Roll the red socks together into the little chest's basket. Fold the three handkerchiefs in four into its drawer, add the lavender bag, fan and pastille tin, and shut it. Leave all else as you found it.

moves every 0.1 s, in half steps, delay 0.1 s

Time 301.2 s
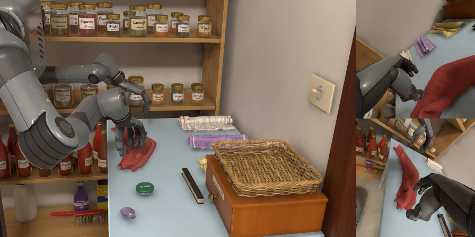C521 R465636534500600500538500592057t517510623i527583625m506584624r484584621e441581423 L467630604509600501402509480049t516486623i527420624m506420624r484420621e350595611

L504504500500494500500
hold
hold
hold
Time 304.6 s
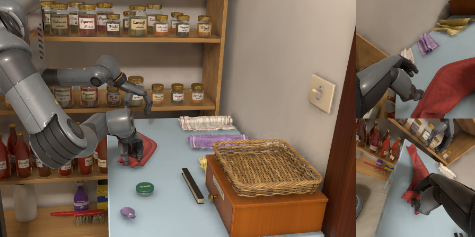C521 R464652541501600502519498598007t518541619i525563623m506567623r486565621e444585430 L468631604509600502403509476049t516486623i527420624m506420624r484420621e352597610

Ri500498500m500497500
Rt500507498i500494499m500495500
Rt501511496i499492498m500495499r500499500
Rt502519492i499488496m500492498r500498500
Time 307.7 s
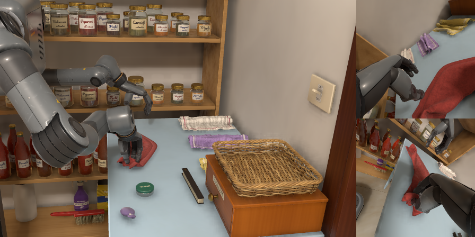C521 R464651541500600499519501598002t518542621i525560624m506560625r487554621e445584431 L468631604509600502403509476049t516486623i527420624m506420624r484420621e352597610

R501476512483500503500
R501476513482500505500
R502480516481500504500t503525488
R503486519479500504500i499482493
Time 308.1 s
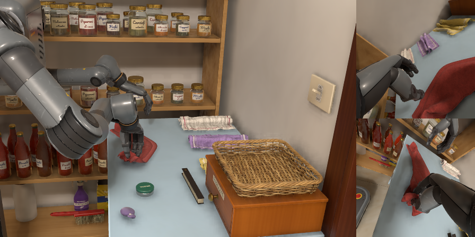C521 R464647542498599488519512597002t518541621i525560624m506559625r487554621e451582436 L468631604509600502403509476049t516486623i527420624m506420624r484420621e352597610

R503488523474500504500
R505490528472500505500
R506490531471498507500m500489496r500499500
R505492533471498507500
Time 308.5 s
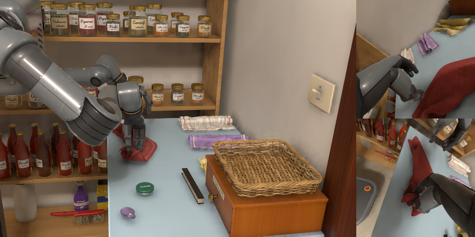C521 R465644547494594468517533593001t518541622i525559624m506559625r487554621e458580449 L468631604509600502403509476049t516486623i527420624m506420624r484420621e352597610

R505494533472498505500t503526487
R503498532472500505500i499482493m500490495
R503500532474500504500
R505504533474498504500
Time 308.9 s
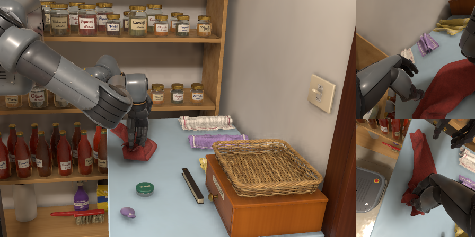C521 R466643553491585448515553584001t517541622i525558624m506558625r487553621e463577467 L468631604509600502403509476049t516486623i527420624m506420624r484420621e352597610

R506510531474498504500
R505512533477498503500r500499500
R505514533477498503500t504527487
R504516530479500502500
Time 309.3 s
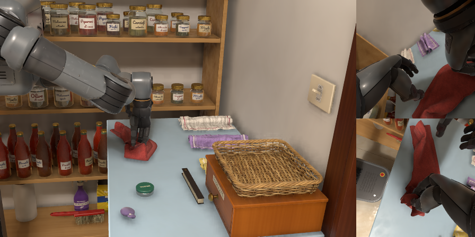C521 R467644560489573433512568572001t517540622i524558624m506558624r487552621e462574485 L468631604509600502403509476049t516486623i527420624m506420624r484420621e352597610

R502514525484500502500m500490496e478484569
R503512519488498501500i499482493e482482555
R504506511493500501500e487488534
Rt504528486
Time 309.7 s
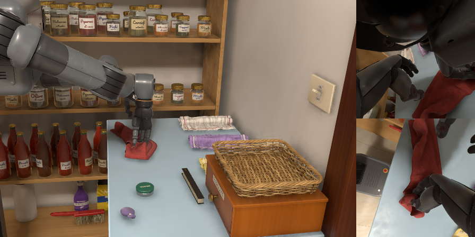C521 R468647565488564424510577564001t517540622i524558625m506558625r487552621e457571501 L468631604509600502403509476049t516486623i527420624m506420624r484420621e352597610

Ri499482492m500490495
R500500500
hold
hold
hold
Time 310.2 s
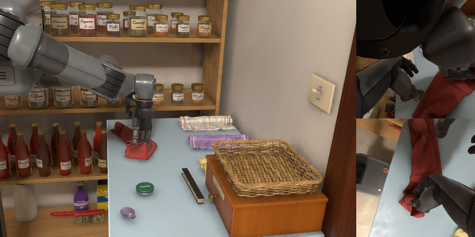C521 R468647565488564424510577563001t517540622i524557625m506557625r487552621e456570502 L468631604509600502403509476049t516486623i527420624m506420624r484420621e352597610

hold
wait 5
R499502493498500499500
R498502486496500500500e509492495
R496504479493500501500e511488494
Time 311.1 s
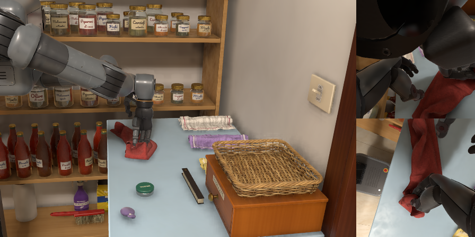C521 R468647564488564424510577563001t517540622i524557625m506557625r487552621e456571502 L468631604509600502403509476049t516486623i527420624m506420624r484420621e352597610

R497504477493500501500e510490491
R498506475493500501500e509492491
R497504477493500501500e510490493
R496504481495500502500e509490495
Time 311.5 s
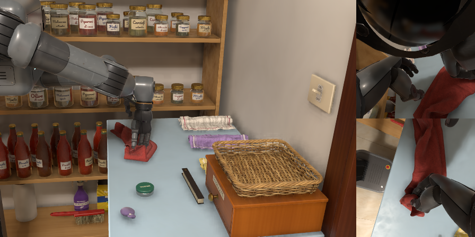C521 R467648559488560421510580559001t517540622i524557625m506557624r487552621e458568500 L468631604509600502403509476049t516486623i527420624m506420624r484420621e352597610

R498502486e509492495
R499502493497500501500t503521491i499487495m500492497r500501500e503494499
R501500498t501506498i500495498m500498499r500505500
R500498500t500494501i500503500m500504500r499507499
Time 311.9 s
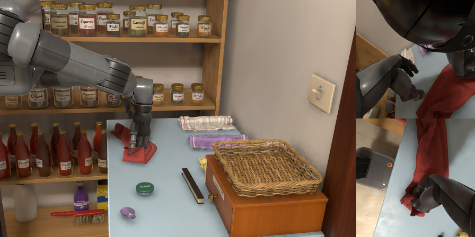C521 R467649556488557419509582557001t517540622i524557625m506557624r487552621e460567499 L468631604509600502403509476049t516486623i527420624m506420624r484420621e352597610

Ri500502500m500502500r499507500
R499496502t500489501i501508500m500508500r499508500 L500500500
R501494503t500493500i500504500m500504500r500504500
R500492504t500492500i501510500m500510500r499507500
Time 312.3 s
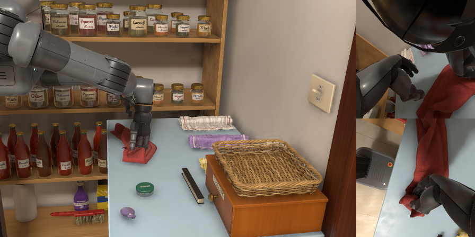C521 R467648556487557419509582556010t517533623i525560624m506560624r486560621e460566500 L468631604509600502403509476049t516486623i527420624m506420624r484420621e352597610

R500490509503500499500t500498500i501506500m500505500r500503500
R502482516507500499500t500496500i501509500m500509500r499506500
R504476519509500500500i501507500
R504474521510500498500t500496500m500504500r500505500
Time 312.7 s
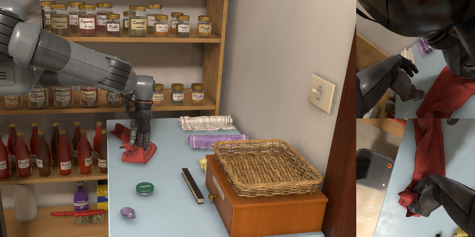C521 R467646558488558420509581558024t517527624i525568624m506568624r486565621e461565500 L468631604509600502403509476049t516486623i527420624m506420624r484420621e352597610

R503472523512500497500t500496500i500501500r500504500
R502476521514500498500t500496500r500504500
R502480516516500498500t500496500i500501500m500502500r500504500
R501488507516500498500
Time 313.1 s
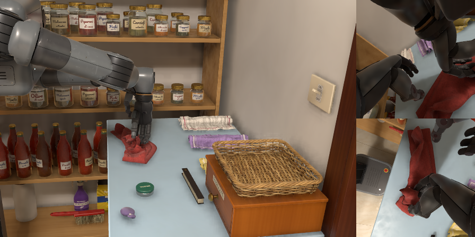C521 R468640564489566426511575565034t517522623i526573624m506573624r485572621e463563498 L468631605509600502403509476049t516486623i527420624m506420624r484420621e352597610

R500494500517500497500t500497500i500502500m500503500r500503500
R501496494521500496500
R500496491523500497500t500497500i500502500m500502500r500503500
R499498488528500497500
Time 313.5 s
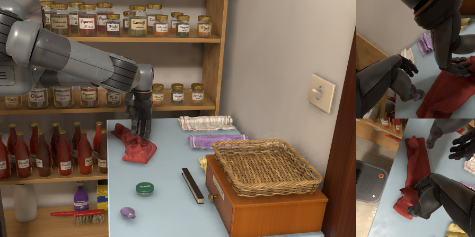C521 R468639565491576436512565575039t517519623i526575624m506575624r485575621e466563490 L468631605509600502403509476049t516486623i527420624m506420624r484420621e352597610

R498498486530500496500t500497500i500503500m500502500r500502500
R499498482533498495500m500502500r500502500
R497498481533498495500t500497500i500502500m500502500r500502500e505508419
R496500479535500496500i500502500m500502500r500502500
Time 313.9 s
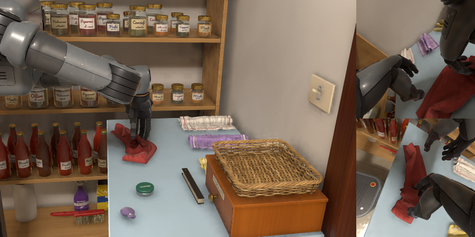C521 R468639562494589454514546588045t517516623i526577624m506578624r485578621e469565475 L468631604509600502403509476049t516486623i527420624m506420624r484420621e352597610

R496500479537500495500t500497500i500502500m500502500r500502500
R495500476537500495500i500503500m500503500r500503500
R495498476536500494500t500498500
R497500477535500496500t500497500i500503500m500503500r500503500
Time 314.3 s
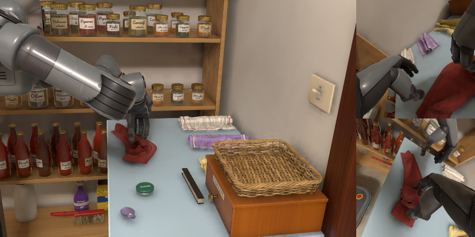C521 R467639559497597477515523596049t517514623i527579624m506580624r484580621e467569456 L468631604509600502403509476049t516486623i527420624m506420624r484420621e352597610

R497502477535498496500
R496502479533498495500t500497500i500503500m500502500r500502500
R496502479528500495500m500502500r500502500
R496502479526500496500t500497500i500503500m500503500r500503500
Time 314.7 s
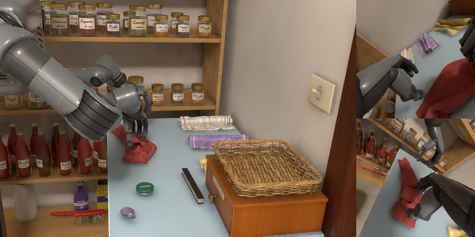C521 R466638555501600506515494599055t517511623i527583624m506583624r484583621e458575440 L468631604509600502403509476049t516486623i527420624m506420624r484420621e352597610

R497502481523500497500
R498504486517500497500t500498500r500502500
R500502491512500499500
hold
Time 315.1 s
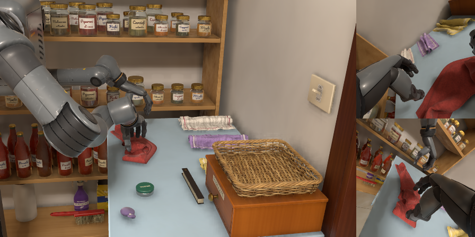C521 R466638552504597523515477596061t517508623i527585624m506586624r484586621e450579431 L468631604509600502403509476049t516486623i527420624m506420624r484420621e352597610

hold
hold
hold
R498500499
hold
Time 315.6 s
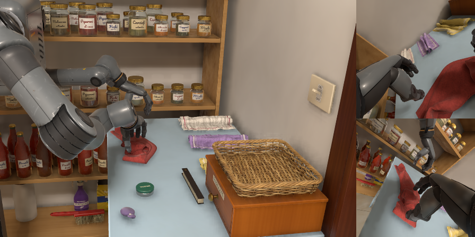C521 R466638552504597525515475596061t516508623i527585624m506586624r484586621e449579430 L468631604509600502403509476049t516486623i527420624m506420624r484420621e352597610

hold
R503500503498500499500t500499500i500501500m500501500r500501500
R506502507496502500500t500498500i500502500m500502500r500502500
R506502511495502502500t500493500i501507500m500507500r499507500
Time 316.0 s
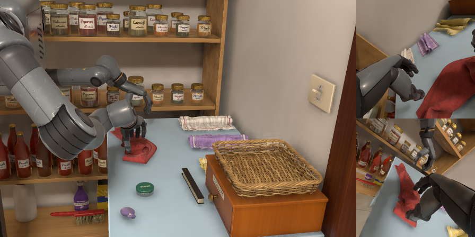C521 R466639552504597525515475596061t516508623i527586624m506586624r484586621e449579430 L468631604509600502403509476049t516486623i527420624m506420624r484420621e352597610

R508504512493502501500t500498500i500502500m500502500r500502500
R510504513493502501500t500494500i501506500m500506500r500506500
R510506513491502500500t500498500i500502500m500502500r500501500
R510508513490504502500t500492500i501507500m500508500r499507500
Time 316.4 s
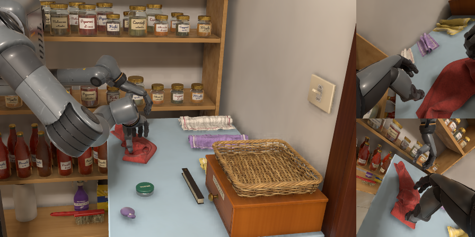C521 R468639554504598520516480597070t516503624i528590624m506590624r483591621e452579434 L468631604509600502403509476049t516486623i527420624m506420624r484420621e352597610

R510508513490504502500t500498500i500502500m500502500r500502500
R509508510491502500500t501494500i501506500m500506500r499506500
R507508510493502501500t501498500i500502500m500502500r500502500
R506512507493504501500t500492499i500505501m500508500r499508500
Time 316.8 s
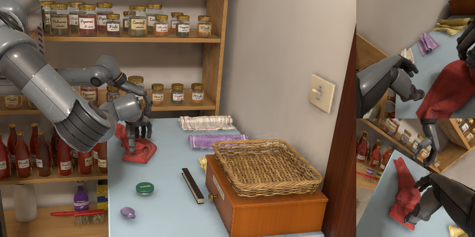C521 R470641557503599513519487597082t516498624i528596625m506596624r483596621e455579439 L468631604509600502403509476049t516486623i527420624m506420624r484420621e352597610

R504512506493502501500t500498500i500502500m500502500r500502500
R501516503493500501500t500494499i500505499m500507500r499507500
R502520501496500500500t500498500i500502500m500502500r500502500
R500522500496500500500t500495499i501507498m500505500r500505500
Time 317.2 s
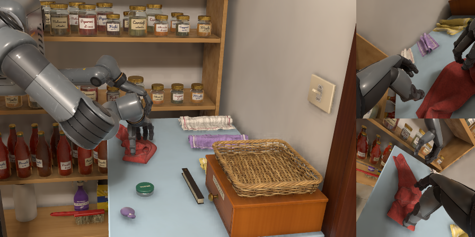C521 R470644557502600507520493598092t517492623i528599626m506602625r483602621e457579443 L468631604509600502403509476049t516486623i527420624m506420624r484420621e352597610

R500522500m500503500r500503500e502502510
R500520500497500501500
R500518500
R500516500i500501500
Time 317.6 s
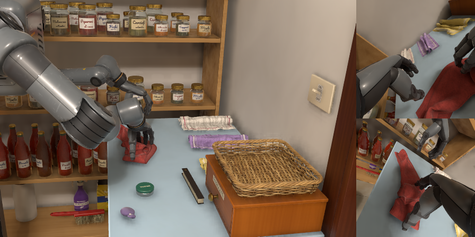C521 R470649557501600505520495598096t516487622i529605624m506607625r482607621e457580445 L468631604509600502403509476049t516486623i527420624m506420624r484420621e352597610

R498514499
R500512500
R500508500
hold
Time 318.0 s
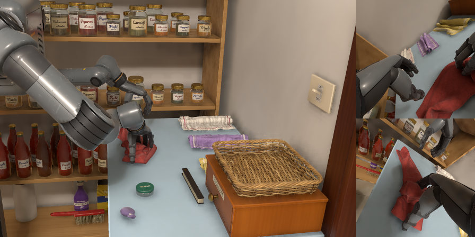C521 R470652557501600504520495598096t516487622i529605624m506607625r482607621e456581446 L468631604509600502403509476049t516486623i527420624m506420624r484420621e352597610

hold
R500500500
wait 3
R499500497t500502501i500499500m500498500r500497500
R500500496t500505502i500497501m500497500
R499500493t500506502i500499500m500499500r501494500
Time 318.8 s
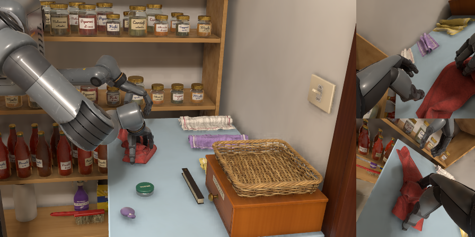C521 R470653557501600505520495598096t517488622i529603625m506606625r482605621e456581446 L468631604509600502403509476049t516486623i527420624m506420624r484420621e352597610

R499500493t500513503i500497501m500498501
R499500493503500499500t500504501i500498500m500495500
R499500493t500503500i500498499m500495500r500496500
R499500493t500500499i500499499r500496500
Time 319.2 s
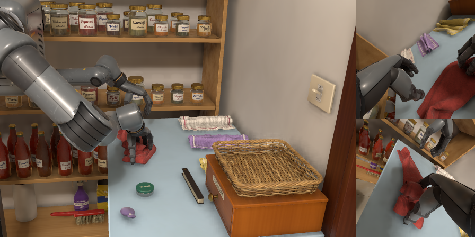C521 R470652556502600506520494598087t517497625i528598626m506602625r483601621e455581444 L468631604509600502403509476049t516486623i527420624m506420624r484420621e352597610

R499500493t500502499m500495500r500496500
R499500493503500499500t500502499i500498499m500495500r500496500
R499500493t500504500i500496500m500495500r500496500
R497500492t500504500i500495500m500495500r500496500
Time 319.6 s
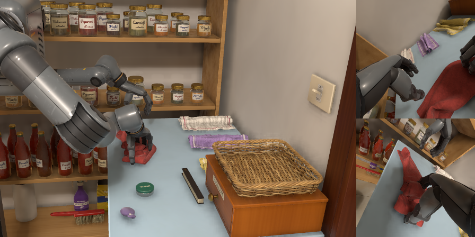C521 R470652554502600507520493598081t517499623i528596625m506597625r483595621e454581442 L468631604509600502403509476049t516486623i527420624m506420624r484420621e352597610

R499500493502500501500t500506500i500495500m500495500r500496500
R499500493504500500500i500495500m500495500r500496500
R499500493t500505500i500495500m500495500r500495500
R497502492503500499500t500505500i500495500m500495500r500495500
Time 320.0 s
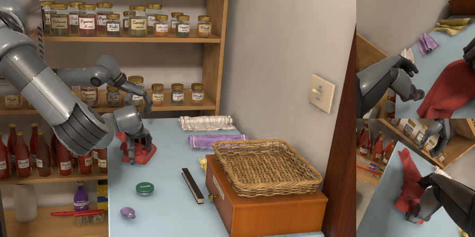C521 R470652553502600509520491598070t516504623i528590625m506591625r484590621e453581440 L468631604509600502403509476049t516486623i527420624m506420624r484420621e352597610

R499502493503500499500t500505500i500495500m500495500r500495500
R499502493504500500500t500505500i500495500m500495500r500495500
R499502493t500505500i500495500m500495500r500495500
R498502490504500500500t501505500i500495500m500495500r500495500
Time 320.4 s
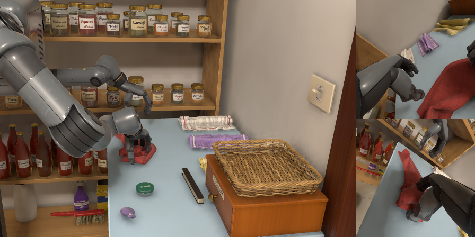C521 R469652552503599510520489597060t516509623i527585625m506586625r484585621e452582438 L468631604509600502403509476049t516486623i527420624m506420624r484420621e352597610

R498502490505500498500t501505500i500495500m500495500r500495500
R498502490505500498500t501504500i500495500m500495500r500495500
R499502493504500500500t500504500i500495500m500495500r500495500
R498502495t500503500i500495500m500495500r500495500
